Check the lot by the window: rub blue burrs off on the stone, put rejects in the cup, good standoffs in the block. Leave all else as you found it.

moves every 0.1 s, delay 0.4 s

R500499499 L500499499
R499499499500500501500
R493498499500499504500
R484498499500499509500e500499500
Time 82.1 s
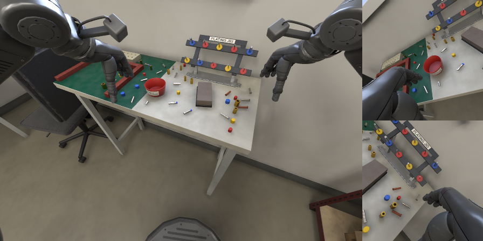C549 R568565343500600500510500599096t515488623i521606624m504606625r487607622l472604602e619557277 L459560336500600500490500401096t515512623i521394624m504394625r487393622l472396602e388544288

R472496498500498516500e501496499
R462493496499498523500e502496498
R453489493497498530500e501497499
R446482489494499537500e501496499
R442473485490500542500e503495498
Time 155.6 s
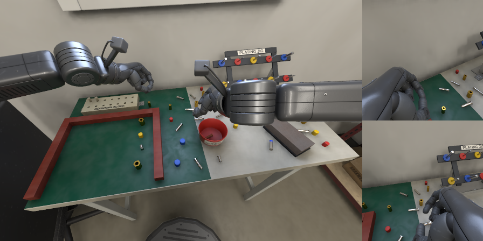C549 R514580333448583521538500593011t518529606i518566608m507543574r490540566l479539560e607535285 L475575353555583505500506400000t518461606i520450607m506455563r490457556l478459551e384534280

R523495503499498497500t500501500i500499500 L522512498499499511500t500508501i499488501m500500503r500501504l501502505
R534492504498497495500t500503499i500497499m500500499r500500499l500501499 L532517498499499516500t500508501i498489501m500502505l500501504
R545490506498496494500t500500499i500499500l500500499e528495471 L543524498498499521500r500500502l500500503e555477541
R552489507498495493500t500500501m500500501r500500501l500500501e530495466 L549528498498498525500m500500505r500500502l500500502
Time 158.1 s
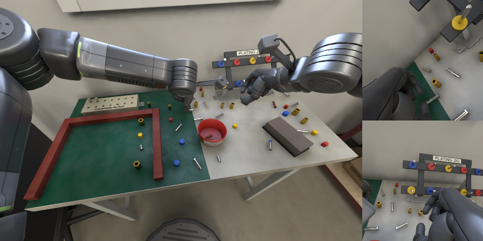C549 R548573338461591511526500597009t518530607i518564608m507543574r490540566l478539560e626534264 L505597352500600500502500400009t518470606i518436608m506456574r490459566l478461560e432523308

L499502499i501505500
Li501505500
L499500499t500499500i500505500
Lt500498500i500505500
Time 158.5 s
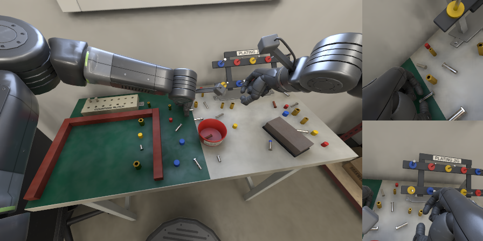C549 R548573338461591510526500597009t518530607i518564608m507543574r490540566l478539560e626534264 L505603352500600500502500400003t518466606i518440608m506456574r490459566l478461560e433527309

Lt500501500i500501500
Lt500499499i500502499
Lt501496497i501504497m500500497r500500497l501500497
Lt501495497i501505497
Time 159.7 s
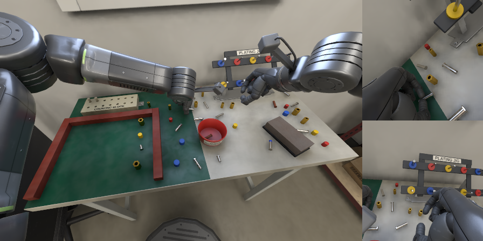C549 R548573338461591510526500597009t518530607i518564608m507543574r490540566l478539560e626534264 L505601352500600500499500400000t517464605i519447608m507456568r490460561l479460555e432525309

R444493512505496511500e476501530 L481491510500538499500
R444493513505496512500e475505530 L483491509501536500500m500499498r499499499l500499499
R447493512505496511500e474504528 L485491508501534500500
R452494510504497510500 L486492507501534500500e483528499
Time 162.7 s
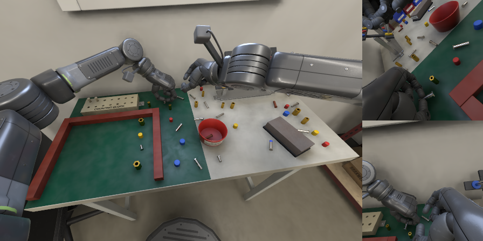C549 R502567348433573515516494598011t518528607i518566608m507543574r490540566l478539560e604537287 L484600363500600500400500505000t518464606i519447608m507455563r490457556l478458551e414552307

hold
Lt500502500i500498500
Lt500502500i500498500
Lt500506501i499492500m500501503r500501502l500501501
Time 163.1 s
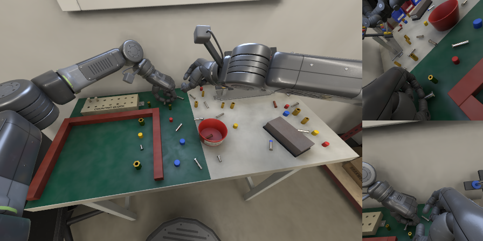C549 R502567348433573515516494598011t518528607i518566608m507543574r490540566l478539560e604537288 L484601363500600500400500505000t517464606i519447608m507455563r490457556l478458551e414553307

L500500499t500504501m500501506r500501504l501503503
Lt500501501m500500507r500503505l501502505
L501497499t500499500m500500506r500501506l500501503
L501494499m500500505l500500502
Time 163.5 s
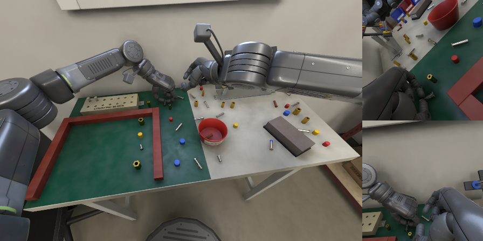C549 R502567348433573515516494598011t518528607i518566608m507543574r490540566l478539560e604536287 L484601363500600500400500505002t517466606i519444608m507455563r490458556l478458551e413552307

L499489498500498500500m500500504r500499503l500500502
L497485496499493500500r500500502
L493481493498484499500r500500502l501500502
L489479491497475499500
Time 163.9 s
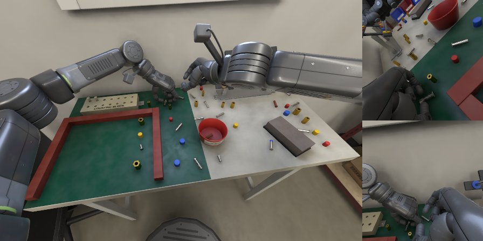C549 R502567348433573515516494598011t518528607i518566608m507543574r490540566l478539560e604536287 L484601363500600500400500505007t517469607i518438608m507456571r490460563l478461556e413552307

L486479488496467499500l500500502e469482481
L484479486495463499500e469479478
R499501500500497498500 L483480485495461498500l500500501e470479476
R497504502500493496500 L483480484495459497500e473478475
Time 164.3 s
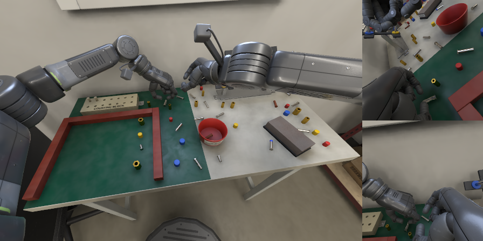C549 R502567348433573515516494598011t518528607i518566608m507543574r490540566l478539560e604536287 L482595361501600498400500490007t517469606i518438608m507456574r490460565l479461558e410549305

R493509505499487492500 L484481484496459496500
R489514509499480488500 L484480485496459495500
R485519512500473484500 L484480484496459495500
R483522514502469481500 L483480484497459495500
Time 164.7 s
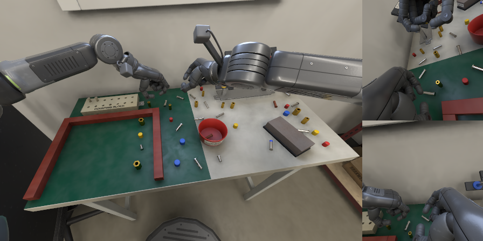C549 R502567348434574514515494599011t518528607i518566608m507543574r490540566l478539560e604536288 L477588357504600493415500448007t517469606i518438608m507456574r490460566l478461559e397542296

R481524514505467480500 L484481485498461495500
R481525514507466481500 L486482486499464495500e495488490
R481525514509465481500 L490485488499472496500e499488494
R481524513511466482500 L493489491500480498500
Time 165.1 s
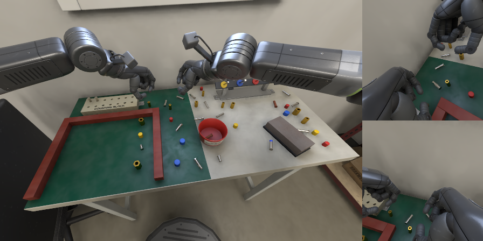C549 R497575352448585495482495598011t518528607i518566608m507543574r490540566l478539560e598535291 L470580350516599494463500407007t517469606i518438608m507456574r490460566l478461559e388535286

R482524512512468484500 L497495495500488499500
R484521512513471487500 L500497498
R488516509512477491500 L501498499
R492511505509484494500
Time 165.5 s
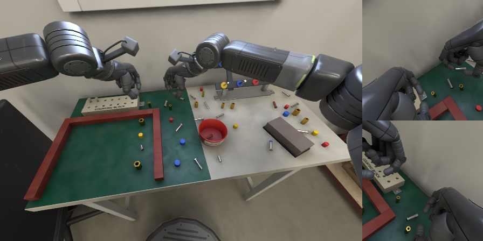C549 R491585357474595485443497582011t518528607i518566608m507543574r490540566l478539560e582541299 L465574346523597502504501400007t517469606i518438608m507456574r490460566l478461559e386531281

R496505502505491496500
hold
hold
hold
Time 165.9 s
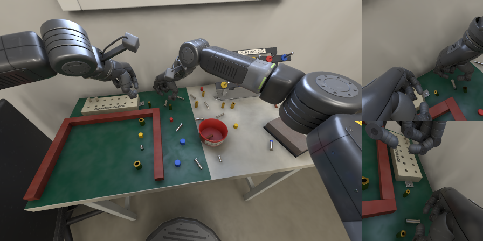C549 R485594363498600497413500550011t518528607i518566608m507543574r490540566l478539560e567547302 L464573345523597504515500401007t517469606i518438608m507456574r490460566l478461559e386530281

R501504499501502501500
R501509499501503501500
R501513498500504500500
R501514498t500503500i500497500
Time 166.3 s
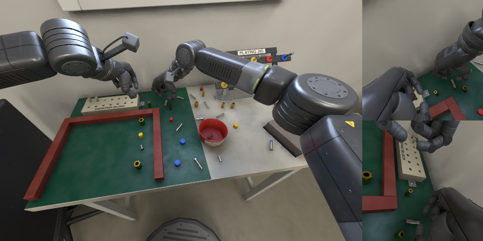C549 R484595363500600500411501545011t518528607i518566608m507543574r490540566l478539560e564549303 L464573345523597504515500401007t517469606i518438608m507456574r490460566l478461559e386530281

R501512498500502500500t500505500i500495500e500503500
R501507499
Ri501495500
R501500499i501495501
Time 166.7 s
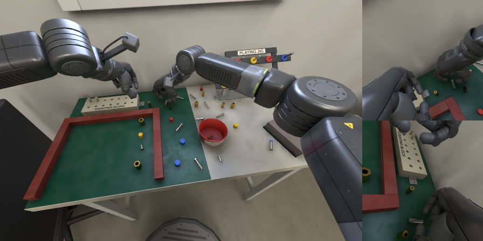C549 R484600363500600500413500549011t518528607i518566608m507543574r490540566l478539560e565550303 L464573345523597504515500401007t517469606i518438608m507456574r490460566l478461559e386530281

Rt500502500
Rt500502500i500495500
Rt500503500i500495500
Rt500501500i500497500
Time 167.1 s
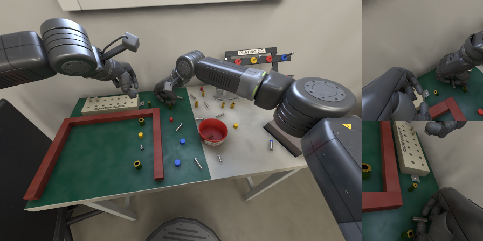C549 R484602363500600500413500550003t518533607i518560608m507543574r490540566l478539560e566551303 L464573345523597504515500401007t517469606i518438608m507456574r490460566l478461559e386530281

Rt500501499i500499499m500500499l501500499
Rt501503497i501497497m500500497r500500497l501500497
Rt501505497i501495497
Rt500504498i501496498m500500497r500500497l501500497
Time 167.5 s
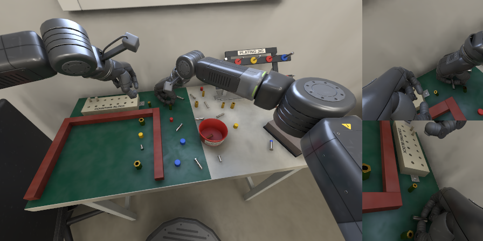C549 R484602363500600500413500550000t518535607i519555608m507543574r490540566l478539560e566551303 L464573345523597504515500401007t517469606i518438608m507456574r490460566l478461559e386530281

R501497499t500504498i501495498m500500497r500500497l501500497
R501495499m500500497r500500497
R502490498499502501500m500500497r500500497l500500498
R503486496497505502500t500504499m500500497r500500497l500500498
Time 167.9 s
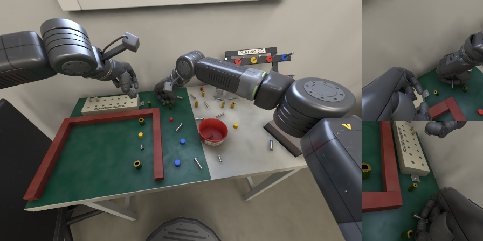C549 R484602363500600500413500550000t518536605i519555607m507544572r490540563l479539557e566551303 L464573345523597504515500401007t517469606i518438608m507456574r490460566l478461559e386530281

R508482494493512505500i501495498m500500497l500500498
R512480491489519509500
R517478488486525513500t500505498m500500497r499501498l500501499
R519478485484530517500e538488491 L502498499500500499500t500503500i499497500
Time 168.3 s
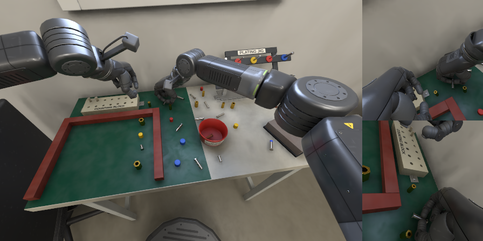C549 R484600363499600499414500552000t518537605i519554607m507544568r491540560l479539554e566550303 L464573345523597504515500401007t517469606i518438608m507456574r490460566l478461559e386530281

R520478484485532520500 L508496500501502496500
R520477483487533522500i500494497m500501499r500502499l500501499 L515493501502504492500
R520478483489533523500 L527489504503507485500
R520478483492532524500e542501480 L537485506504510478500
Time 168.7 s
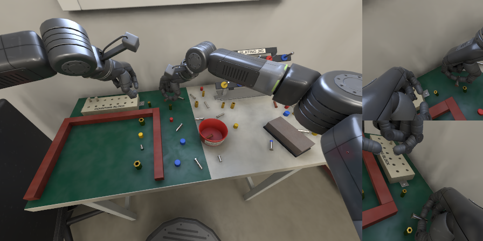C549 R489593359483598485432499573000t518537606i520554608m507544564r490540557l479540552e574547301 L464573345524597504515500401007t517469606i518437608m507456574r490460566l478461559e386530281

R518479484495530523500e537511481 L545485507504511474500
R515482485497527521500 L546487507504510475500
R511485489499521517500 L541493505502508480500
R508489493500514512500 L532500502501505486500e509507512
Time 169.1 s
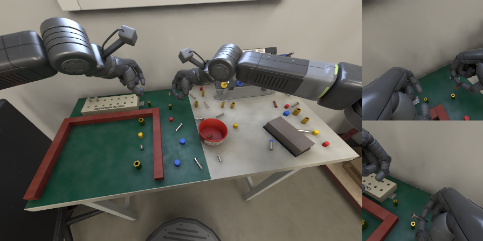C549 R495583353448584486473499596000t518537606i519554608m507545563r490542556l478541551e593542295 L472570346538592505508502400011t517472606i517435608m507456574r490460566l478461559e386531282

R504494496500507506500 L520504500501503492500
L511505498
L504503498
hold
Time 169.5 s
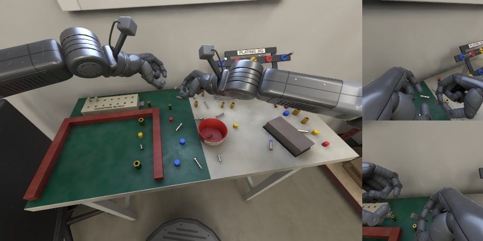C549 R500576349426567505507499600000t518537606i519554608m507545563r490542556l478541551e605547288 L490565349565576501496505400011t517472606i517435608m507456574r490460566l478461559e387536286

hold
L502501498502498500500
L504503496504496500500
L506506495505494500500
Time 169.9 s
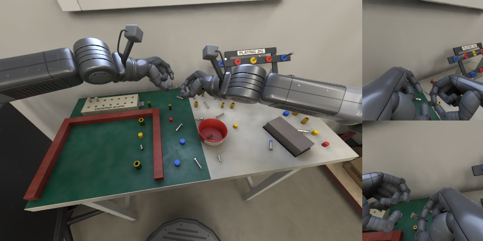C549 R500575348424564508511500599000t518537606i519554608m507545563r490542556l478541551e607549288 L494567349568573501494506400011t517472606i517435608m507456574r490460566l478461559e389537288

L508507495506494500500
L509507496505496500500
L509506498t500497500i500503500
L507505499t500495500i501505500
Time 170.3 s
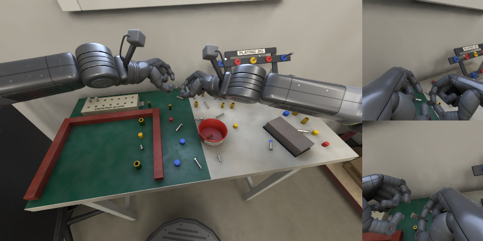C549 R500576348424564508511500599000t518537606i519554608m507545563r490542556l478541551e607549288 L495568349568573506498510400011t517472606i517435608m507456574r490460566l478461559e390538288

L505504499i501506500e505499504
Li501506500
Li500506500
Lt500498500i500506500
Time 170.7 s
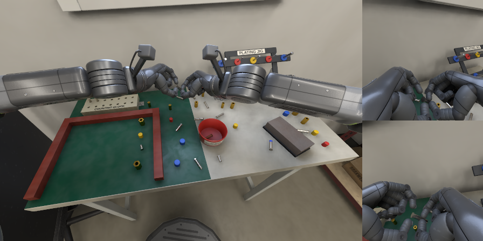C549 R500576348424564508511500599000t518537606i519554608m507545563r490542556l478541551e607549288 L498571348568572513503515401010t517471606i517435608m507456574r490460566l478461559e391541291

Lt500497500i501506499
Lt500500499i500502498
Lt501498498i501503497m500500498r500500498l500500498
Lt501495496i501505496m500500497r500500497l501500497
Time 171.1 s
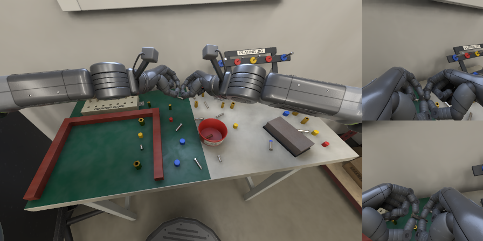C549 R500575348424564508511500599000t518537606i519554608m507545563r490542556l478541551e607549288 L499572348568572513503515401002t517467607i518443609m507456574r490460566l478461559e392541292

Rt501504499i501495497r500501500 Lt501495497i501504497m500500497r500500497
R500499499t500501500i500498499 Lt500494498i501506498m500500497r500500497l501499497
Rt500499500i500501500r500499500 L499497499i501506498m500500497r500500497
R500498499i500502500r500499500 Lt501496499i501505498m500500497r500500497l501499498
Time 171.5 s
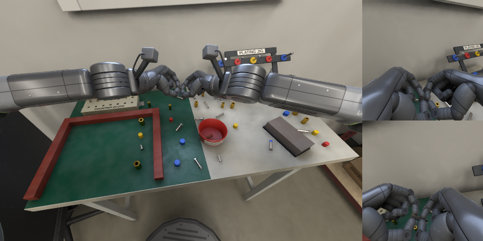C549 R500575348424564508510500599000t518537606i519554608m507545563r490542556l478541551e607549288 L499573348568572513503515401000t518466606i519445608m507456573r490460565l478461558e392541292

Rt500498500i500502500 Lt501498499i501503498m500500497r500500497l500500498
Rt500497500i500503500 Li500502499m500500497r500499498l500499498
Rt500494500i499507500m500500502r500500501l500499501 L500498499t500498499l500499499
R503501499t500494501i499508500m500499506r500498503l501498503 L498496499m499500500
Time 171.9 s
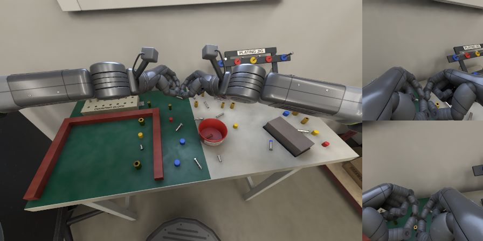C549 R500575348424564508511500599000t518535606i519554608m507545563r490542556l478541551e606549288 L499572348568572513503515401000t517465606i519446608m507456569r490460561l479460555e392541292

R505503499t500497500r500499506l501499505 L496494499r500499501l500500501
R507502498t500501500m500500506l500499504 L494493498
R508499496500501499500m500500506r500500503 L491494499500499501500
R513499488499505495500r500500502l500500502 L482496501500499504500
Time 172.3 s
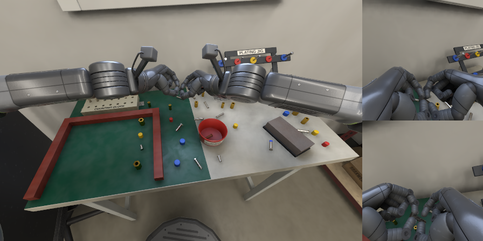C549 R500575348424564508511500599007t518531606i518560608m507544564r490542557l478541552e606549288 L499572348568572513503515401000t518465606i519446608m507456566r490459559l479459553e392540292

R518500478498510490500t500498500i500502500r500500502e506486494 L470500503500498508500
R521503464496517484500r500500502l501500502e500477498 L456505506500497512500
R523505453493523478500r500500502e489468505 L446510509499496515500
R524508446490527475500r500500502l500500502e474465513 L439515511498496518500
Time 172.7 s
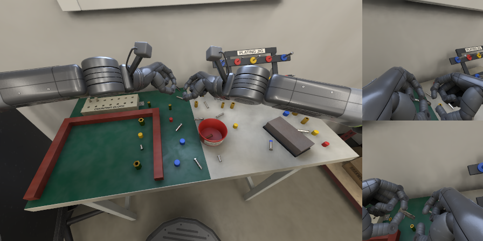C549 R503576347425565509512500599009t518530607i518564608m507544573r490540562l478539556e608549286 L495570348567573513503515401000t518465606i519446608m506456566r490458560l479459554e390540290

R525508443487529473500e462463518 L437516512498496519500
R525509442483529474500e455461517 L438517512498495519500m500500501
R525509443481529476500e452452510 L438516512497495519500e494501491
R524512448482526479500e456451502 L438516511496495520500i501503498e491502488
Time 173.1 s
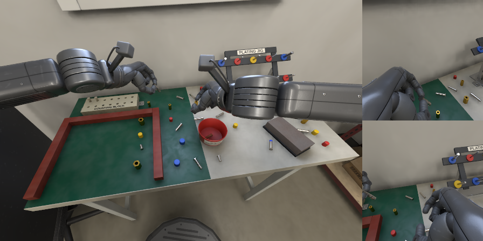C549 R513578333446582520537501593011t518528606i518566608m507544574r490540565l479539559e608541286 L476573351553584515505514401000t518465606i519446608m506456566r490458560l479459554e384538282

R521516456483522483500e461455496 L439516511496495519500t501497499i501504498m500500499r499500499l500500499e492503490
R515521469487516489500e468469496 L443515511497495518500t501496498m500500498r499499498e495502492
R509524481491510494500e475481498 L450513509497495516500i501505498m500500497r500499497l500499498
R505522490495505497500e483494502 L462509507497496512500t500495497
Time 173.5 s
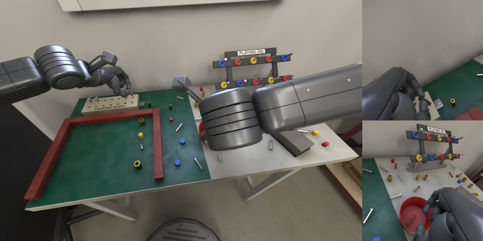C549 R525583311484598514571501571012t518528607i518566608m507544574r490540566l478539560e593525291 L450581356528595513508512401000t518465606i519446608m506456567r490458560l479459554e378539274

R502515496e491502504 L476505504498497508500i500505497m500499498
Re496503503 L489501502t500497499i500503498l500500499
R501502499 Lt500498500i500502499m500500501l500501500
L501498499m500501502r500501501l501501501
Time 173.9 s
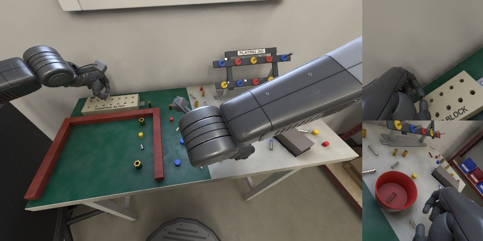C549 R531592299500600501583500555012t518528607i518566608m507544574r490540566l478539560e580512290 L426588360504600509512508401000t518465606i519446608m506456564r490457557l478459552e376540270

Lm500501503r500501502l501501502
hold
hold
hold
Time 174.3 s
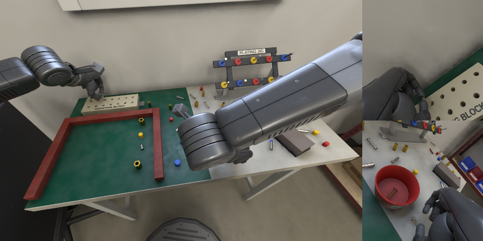C549 R531595299500600500584500555012t518528607i518566608m507544574r490540566l478539560e578512290 L421589361499600508514508401000t518465606i519446608m506455564r490457557l478459551e376540270

L502498500500500497500
L503498501499500494500
L504498502498500491500
L504498502498500490500
L504499503498500489500
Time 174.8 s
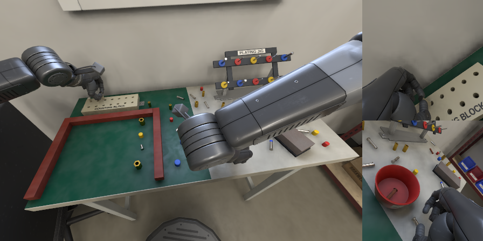C549 R531595299500600500584500555012t518528607i518566608m507544574r490540566l478539560e578512291 L421589361499600508514508401000t518465606i519446608m506456566r490458559l479460553e376540270

L504498503498500489500
L504498502498501490500
L504498502498501490500
L504500502499501491500
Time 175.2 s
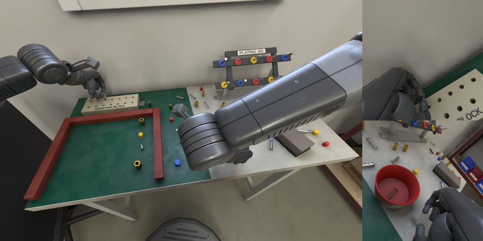C549 R531595299500600500584500555012t518528607i518566608m507544574r490540566l478539560e578512291 L423589362512599505514504401000t518465606i519446608m506456566r490458559l479460553e376541270

L503501502499500493500
L502502500500500496500
L502503499
hold
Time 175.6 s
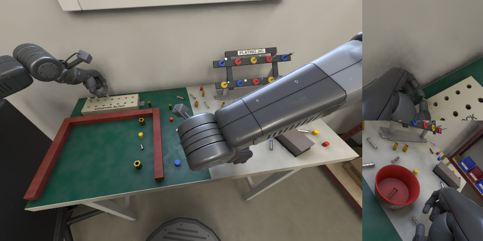C549 R531595299500600500584500555012t518528607i518566608m507544574r490540566l478539560e578512291 L425589364527596502514499401000t518465606i519446608m506456566r490458559l479460553e376542269

L501500499
hold
hold
hold
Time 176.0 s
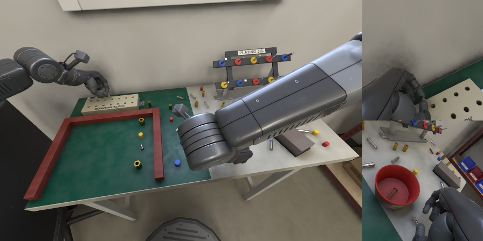C549 R531595299500600500584500555012t518528607i518566608m507544574r490540566l478539560e578512291 L426590364532595502513498401000t518465606i519446608m506456566r490458559l479460553e375543269

L500496498500500501500
L499495497501500503500
L497495495503499510500
L494497493506499517500
L494497492507499519500
L494498493507499516500
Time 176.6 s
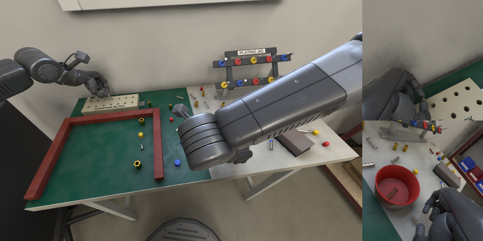C549 R531595299500600500584500555012t518528607i518566608m507544574r490540566l478539560e578512290 L425590364531595502513498401000t518465606i519446608m506456566r490458559l479460553e375543269

L497498496504499510500
hold
hold
hold
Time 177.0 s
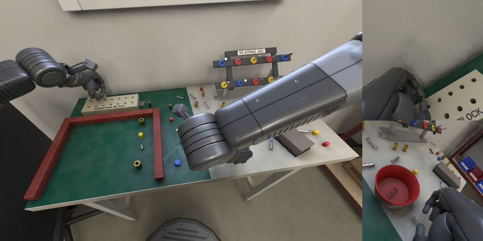C549 R531595299500600500584500555012t518528607i518566608m507544574r490540566l478539560e578512291 L422589362509599510514508401000t518465606i519446608m506456566r490458559l479460553e375543268

L501499498
L501500498
L501501499500500501500
L501503499
L501503499e500497501
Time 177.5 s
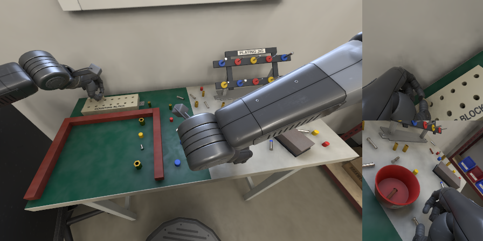C549 R531595299500600500584500555012t518528607i518566608m507544574r490540566l478539560e578512291 L421589361503599512514511402000t518465606i519446608m506456566r490458559l479460553e375543268

L501503499
hold
hold
L501499499
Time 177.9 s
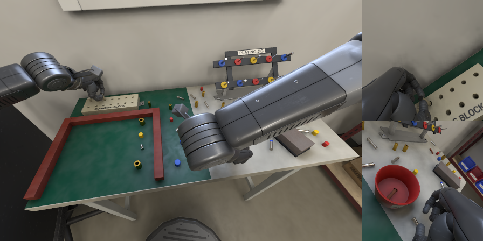C549 R531595299500600500584500555012t518528607i518566608m507544574r490540566l478539560e578512291 L421591361503599512514511402000t518465606i519446608m506456566r490458559l479460553e375543268

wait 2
R501504499 L501501499
R501509499500499500500 L501504499i500501499m500500501r500500501l500500501
R500513499500498500500 L501506499t500499500i500501500r500500501
R500514499t500503500i500497500 L501505499t500501500i500499500m500500499r500500499l500500499
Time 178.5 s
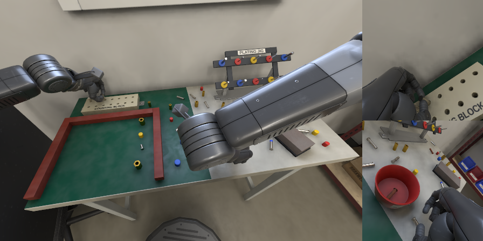C549 R531595299500600500584500555012t518528607i518566608m507544574r490540566l478539560e578512290 L421592361503599512514511402000t518465606i519446608m506456566r490458559l479460553e375542268

R501512499t499505500i500494500 Lt500502500m500500499r500500499l500500499
R501508499 Lt500502500i500498500
Rt500503500i501494500 Lt500503500i500498499
Ri501495500 Lt500505501i499494500m500500502r500500501l500500501
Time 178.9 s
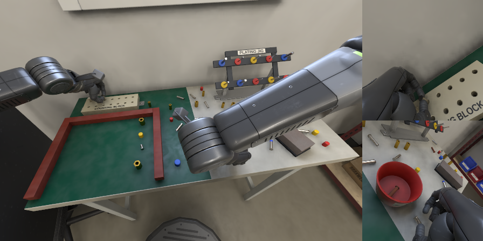C549 R531599299500600500583500556012t518528607i518566608m507544574r490540566l478539560e577514292 L421593361503599512514511402000t518465607i519445608m506456567r490458560l479460554e375543268

Rt501501500i501495500 L500497499t500503500i499494500m500499504r500500503l500501504
Rt500502500i500495500 L500494499t500500499m500500506r500500504
Rt500503500i500495500 L501489499t500498499m500500505l501501504
Rt500501500i500498500 L501484499m500501504
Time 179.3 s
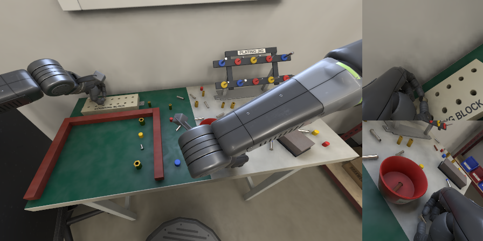C549 R531602299501600500583500556004t517533607i518560608m507544574r490540566l478539560e576516293 L421594361503599512514511402003t517468607i519443608m506456566r490458559l478460553e375543268

Rt500501499i500499499l501500499 L501479499i500500499m500500502r499500502
Rt501503497i501497497m500500497r500500497l501500498 L501477499m500500502l500500502
Rt501505497i501495497l501500497 L501481499
Rm500500497r500500497 L501489499r500501501
